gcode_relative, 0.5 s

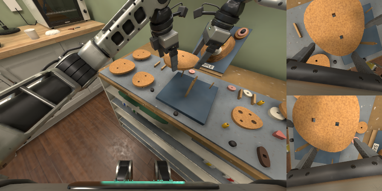R 502 -230 142, 7 18 -98, 96 -29 1, 105. L 488 -101 141, 11 -33 -94, -95 -32 0, 104. Base. Head 0 50. Camera 117 0 354, 64 0 -77, 0 -100 0

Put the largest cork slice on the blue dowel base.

T1 G91 G1 X-86.5 Y-36.0 Z8.0 A0.0 B0.0 C0.0 S103.7
T2 G91 G1 X-85.5 Y-37.3 Z10.2 A7.2 B2.2 C0.1 S102.8
